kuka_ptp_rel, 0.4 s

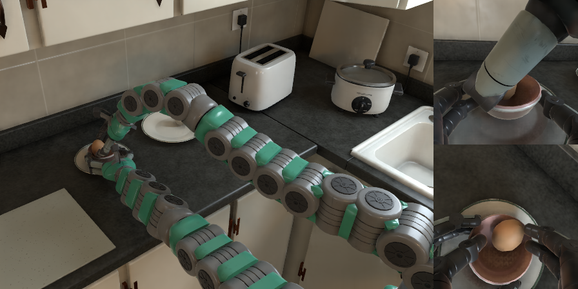R joints 10 30 1 -5 10 25 51, 1006 -347 60, 60 4 -80, 39 -89 24, 47, tips 0 -33 145, 12 30 147, -12 32 147. L joints -35 33 3 0 63 2 27, 986 -333 39, 83 -53 -17, -53 -85 0, 73, tips 0 48 145, 12 -44 146, -12 -39 146. Camera 280 512 837, 31 -76 -57, -91 -41 5

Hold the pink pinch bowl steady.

R: PTP_REL {A1 0.07, A2 -0.55, A3 -0.05, A4 0.66, A5 -0.01, A6 -0.33, A7 -0.17}
R: GRIP(41.3)
R: SET_thumb({thumb_x 0.0, thumb_y 8.0, thumb_z -0.3})
R: SET_index({index_x 0.0, index_y -2.6, index_z -1.2})
R: SET_middle({middle_x 0.0, middle_y -5.9, middle_z -0.2})
L: PTP_REL {A1 -0.46, A2 0.02, A3 0.33, A4 -0.04, A5 0.17, A6 0.07, A7 -0.10}
L: GRIP(57.7)
L: SET_thumb({thumb_x 0.0, thumb_y 4.9, thumb_z 0.0})
L: SET_index({index_x 0.0, index_y -3.4, index_z 0.1})
L: SET_middle({middle_x 0.0, middle_y -4.5, middle_z 0.6})
